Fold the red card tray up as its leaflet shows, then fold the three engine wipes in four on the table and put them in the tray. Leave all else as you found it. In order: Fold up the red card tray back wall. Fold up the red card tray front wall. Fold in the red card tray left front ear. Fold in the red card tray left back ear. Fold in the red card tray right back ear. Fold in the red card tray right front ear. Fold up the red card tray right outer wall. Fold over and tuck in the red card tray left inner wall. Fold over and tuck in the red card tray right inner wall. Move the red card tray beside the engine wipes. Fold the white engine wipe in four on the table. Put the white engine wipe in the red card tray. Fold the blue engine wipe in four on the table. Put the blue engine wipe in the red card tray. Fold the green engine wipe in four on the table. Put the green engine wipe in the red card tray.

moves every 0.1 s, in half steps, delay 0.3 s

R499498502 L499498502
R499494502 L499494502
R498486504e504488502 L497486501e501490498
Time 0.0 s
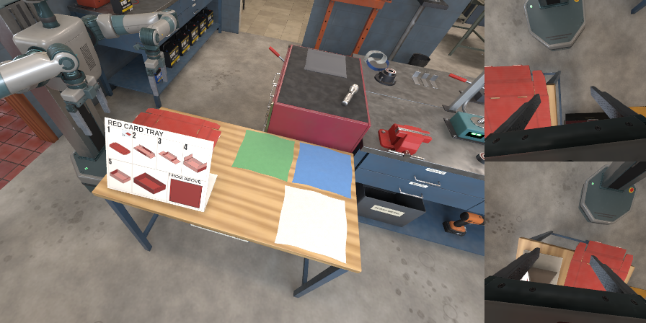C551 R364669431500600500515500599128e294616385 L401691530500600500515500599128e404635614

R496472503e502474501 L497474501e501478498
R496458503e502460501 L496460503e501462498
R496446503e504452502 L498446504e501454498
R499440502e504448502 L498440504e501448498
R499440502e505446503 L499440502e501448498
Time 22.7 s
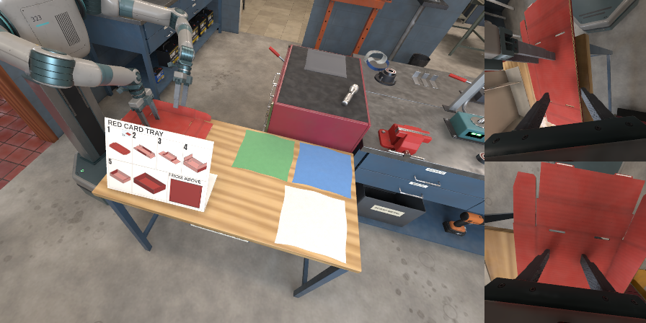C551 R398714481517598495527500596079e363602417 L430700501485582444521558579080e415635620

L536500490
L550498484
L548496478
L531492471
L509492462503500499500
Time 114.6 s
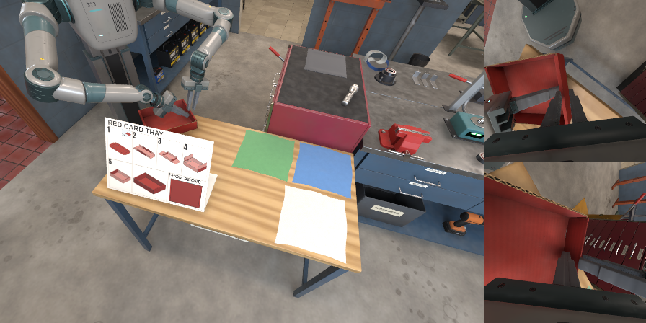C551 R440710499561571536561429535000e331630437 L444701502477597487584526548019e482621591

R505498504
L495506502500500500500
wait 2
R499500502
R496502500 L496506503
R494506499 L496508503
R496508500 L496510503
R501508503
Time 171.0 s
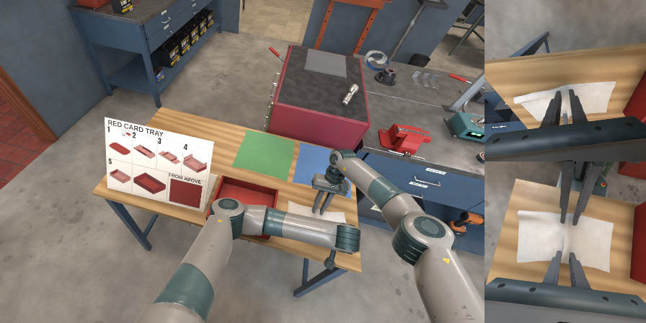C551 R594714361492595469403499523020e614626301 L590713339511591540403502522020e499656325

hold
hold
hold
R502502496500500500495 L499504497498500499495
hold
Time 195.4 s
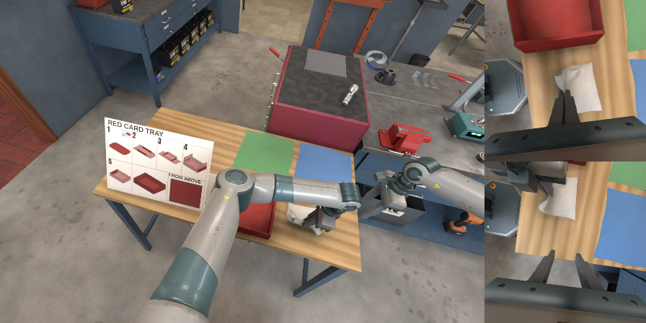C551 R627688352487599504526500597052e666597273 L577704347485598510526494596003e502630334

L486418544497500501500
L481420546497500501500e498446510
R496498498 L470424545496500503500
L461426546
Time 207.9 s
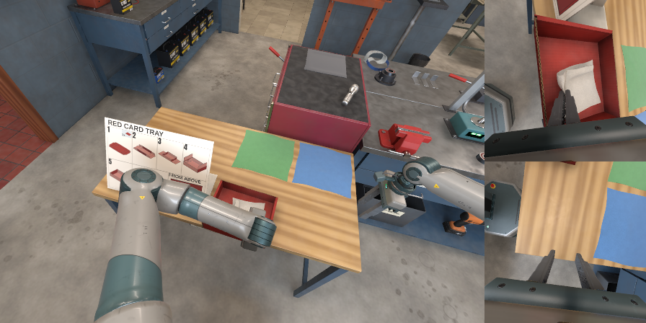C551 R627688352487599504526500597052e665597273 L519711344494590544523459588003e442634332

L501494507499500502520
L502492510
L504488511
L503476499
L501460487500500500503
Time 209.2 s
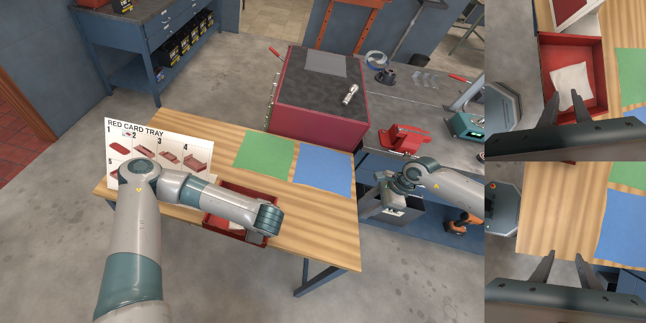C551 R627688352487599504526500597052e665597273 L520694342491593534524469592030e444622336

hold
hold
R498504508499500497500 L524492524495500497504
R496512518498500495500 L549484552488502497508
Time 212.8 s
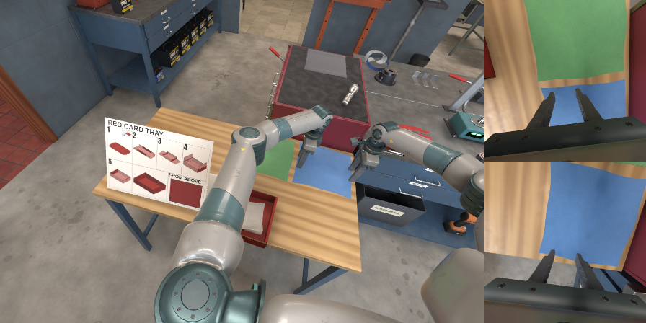C551 R639700406500600500526500597052e658606325 L583700422500600500526500597052e513624371

B514498500
hold
hold
hold
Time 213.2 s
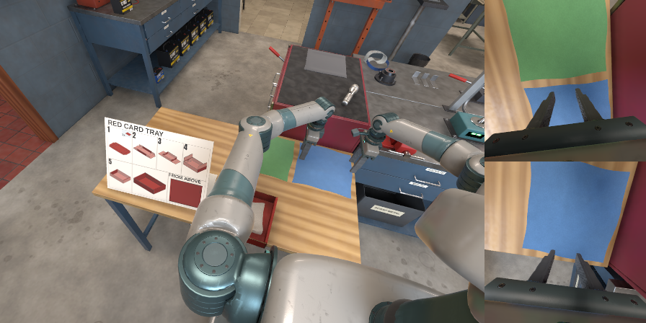C551 R644700415500600500526500597052e663606335 L587700431500600500526500597052e517624380

hold
hold
hold
hold
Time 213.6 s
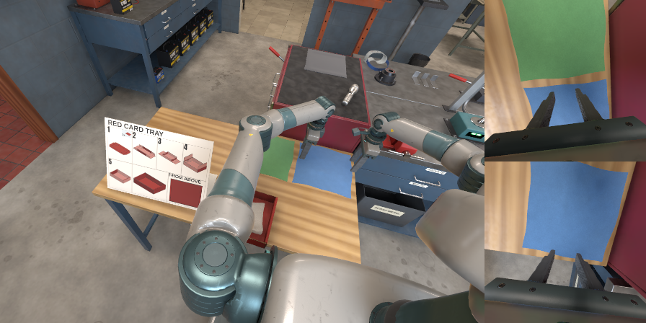C551 R643699415500600500526500597052e662606335 L587699431500600500526500597052e518624380

hold
hold
hold
hold
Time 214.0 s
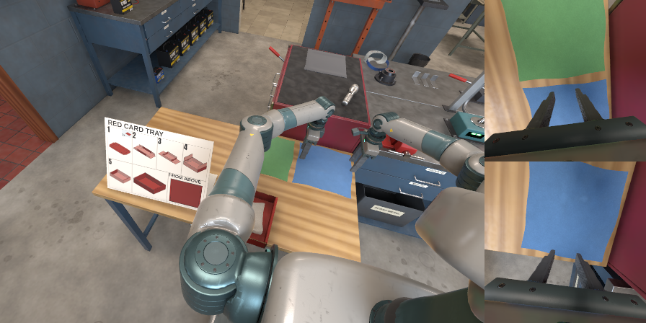C551 R643700415500600500526500597052e662606335 L587700431500600500526500597052e518624380

R507536490500504500500 L502536496500504500500
R514568484500506500500 L503570493500506500500
R516582485500506500500 L502584492500506500500
R508568493500504500500 L503568495
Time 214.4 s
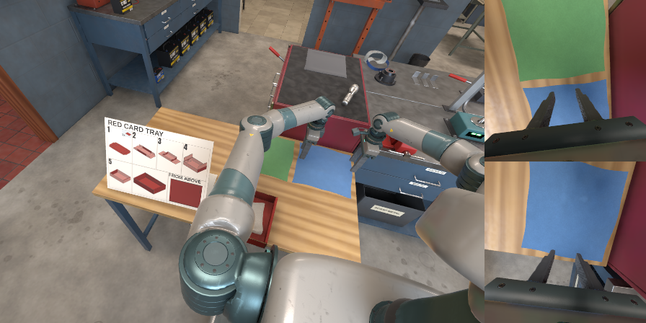C551 R644701415500600500526500597052e662607335 L587700431500600500526500596052e518625380

R502544496 L499542497
R497526496 L497526496
R497512496
R499504497 L497504496
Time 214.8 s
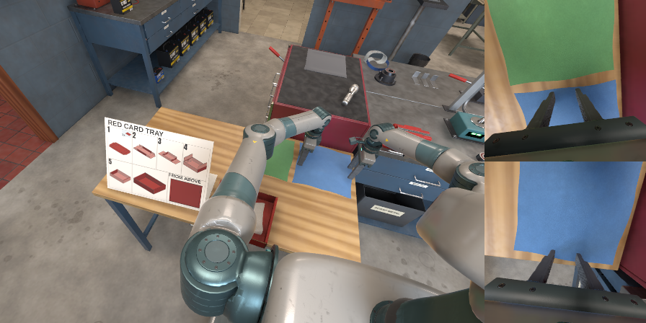C551 R646713413500600500529500596052e662615335 L588713430500600500529500596052e521632378

hold
hold
R499502497500500500490 L499502497500500500490
R499502497500500500490 L499502497500500500490
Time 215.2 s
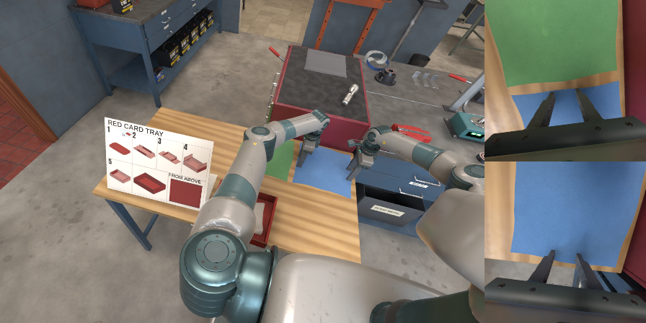C551 R646715413500600500529500596052e661616335 L587715430500600500529500596052e522632377

hold
hold
R499502497500500500492 L499502497500500500492
hold
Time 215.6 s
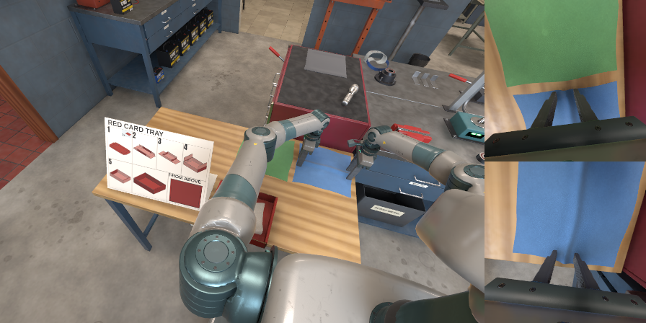C551 R646715413500600500529500596042e661616335 L587715430500600500529500596042e522632377

hold
hold
R499502497500500500490 L497502496500500500490
R499502497500500500490 L497502496500500500490
R499502497500500500492 L496502498500500500492
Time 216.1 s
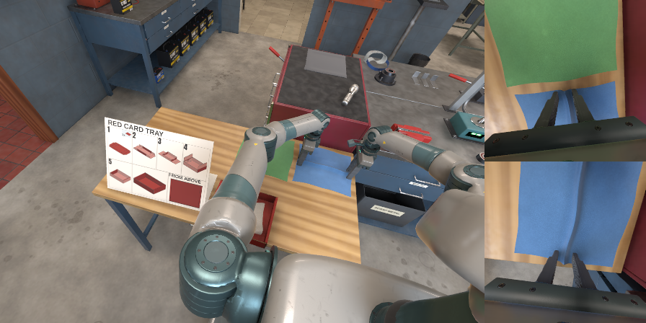C551 R646715413500600500529500596034e661616335 L587715430500600500529500596034e522632377

hold
hold
hold
R499502497500500500492 L497502496500500500492
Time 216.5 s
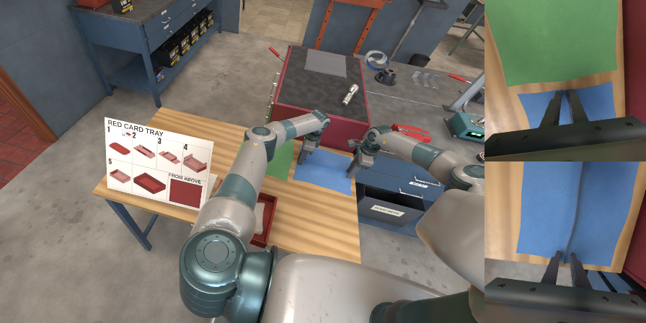C551 R646715413500600500529500596016e661616335 L588715430500600500529500596016e522632377

hold
R499502497500500500495 L497502496500500500495
hold
hold
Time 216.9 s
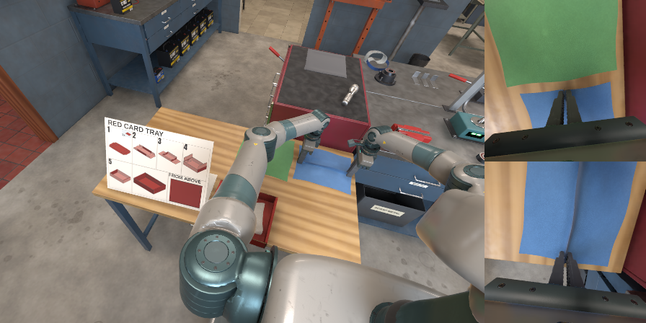C551 R646715413500600500529500596007e661616335 L587715430500600500529500596007e522632377

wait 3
R500488496 L497490496
R499474497 L497474496
R499452497503500499500 L499452497503500499500
R499434497505498498500 L497434496
R499422497 L495424496505498498500e480460515
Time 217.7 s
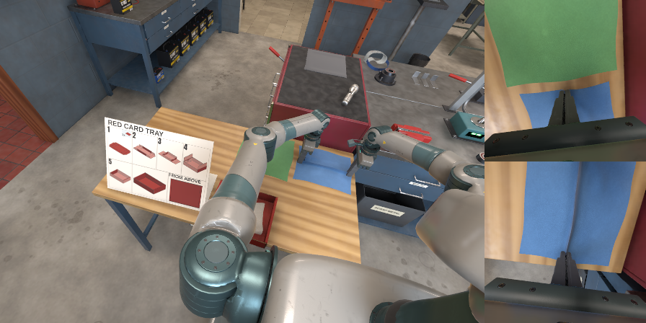C551 R646714413500600500529500596002e662615335 L587714430500600500529500596002e521632377

R499418497505498498500 L496420494505496498500
R500418500505498498500 L496418494508496497500
R500418500510498498500 L494418493508496497500
R501422498510496498500 L494422493510498498500
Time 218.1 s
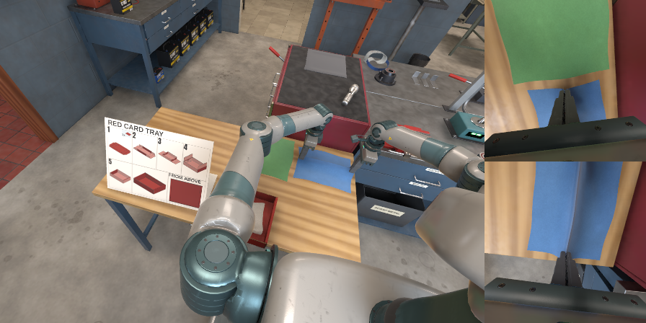C551 R646704413501600502528497596002e666607333 L587704430501600502528497596002e516626380

R500430496511496496500 L495430491510498498500
R500442496511498496500 L496442494510498498500
R500456496511500496500e513468486 L496456494510498498500
R499474497 L495472496
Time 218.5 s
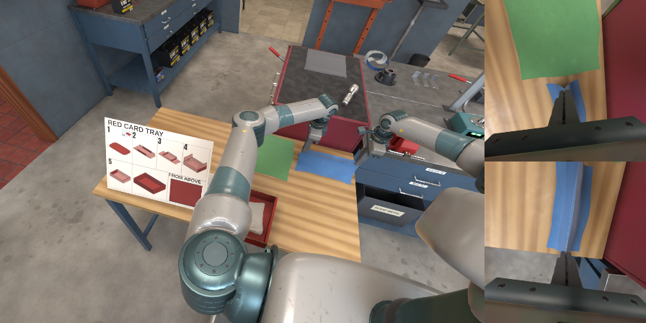C551 R646690414502600508526492596002e671598329 L587690429502600508526492596002e510619382

R499486497
L496494498501500498500
hold
hold
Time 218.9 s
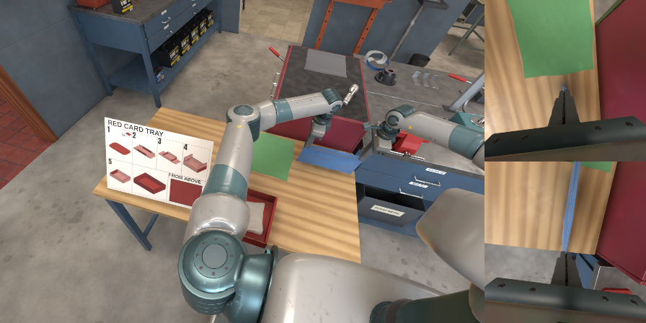C551 R646683413504599513526486596002e673594327 L587683429503599513525487596002e507617383

hold
B497500500
B488501500
L497498496 B473502500
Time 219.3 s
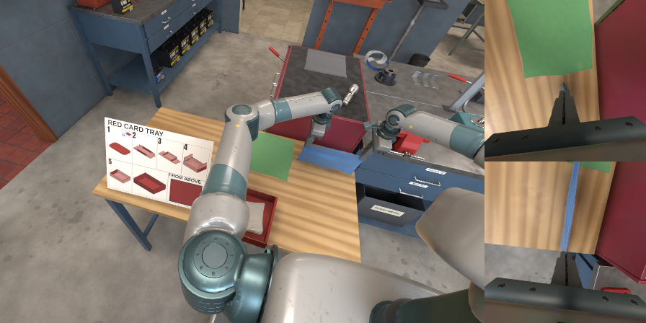C551 R646683413503599513526486596002e673593327 L587683429504599513525486596002e506617383

L494494493502500501500 B459503500
R497488488503500499500 B449503500
B442503500
B440504500
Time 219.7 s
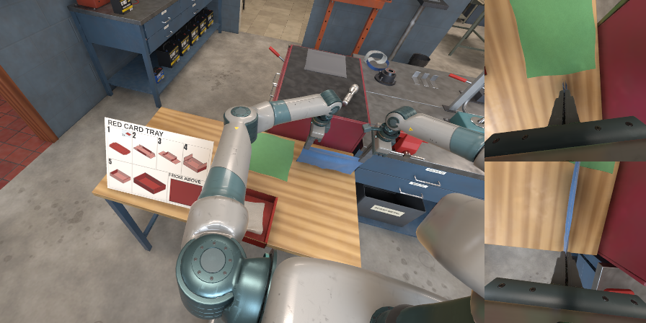C551 R644684407503599512526487596002e670593317 L584684423504599512525487596002e502617374

B443504500
B450503500
B460502501
R501502503 B473502500
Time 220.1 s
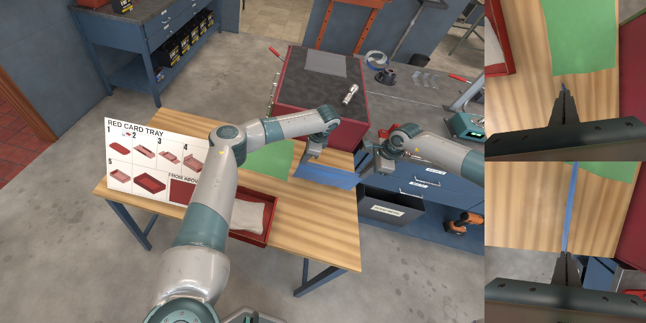C551 R635683382503599514526486596002e661593294 L575682398504599513526486596002e494617351

B488501500
hold
hold
hold
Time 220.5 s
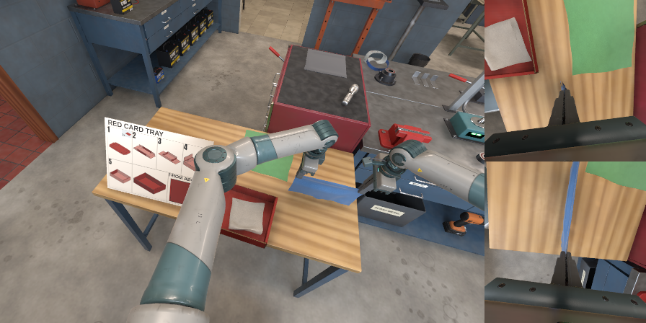C551 R629682368503599514526486596002e656594283 L570682384504599514526486596002e490617339

hold
hold
hold
hold
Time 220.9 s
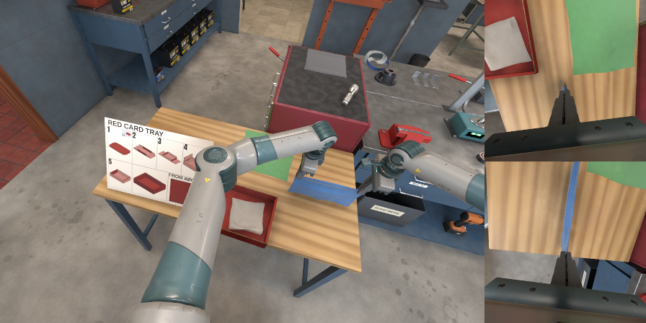C551 R629684370503599513526487596002e657593283 L570684385504599513525487596002e490617339

hold
R498498499 L498498499
hold
R496506485505500498500 L494506484505500498500
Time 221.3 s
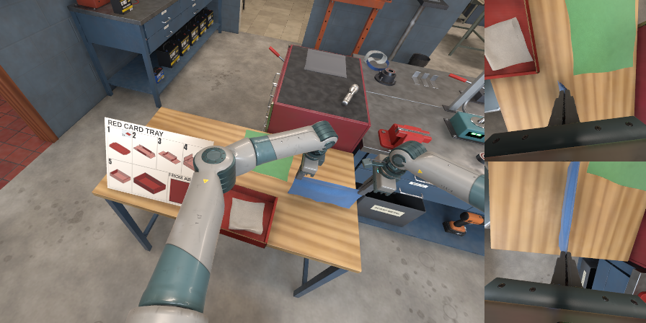C551 R629683369503599514525486596002e656593283 L570683384504599513525486596002e490617339

R492524465512500497500 L489524466511500496500
R487540448518500495500 L485542447518500495500
R482546434522500495500 L482546434523500493500
R481550427525500494500 L480552429525500494500
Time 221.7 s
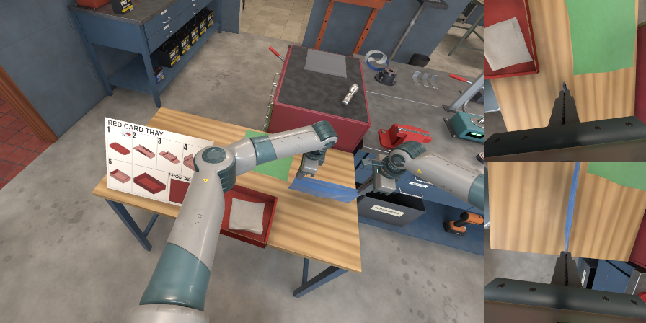C551 R629684368504599515526485595002e659593281 L570684384504599515525485596002e487618339

R480558424528500493500 L479556428528500493500
R480562424528500493500 L479562428528500493500
R479564426528500493500 L479564426529500494500
R481562427529500494500 L479562426528500493500
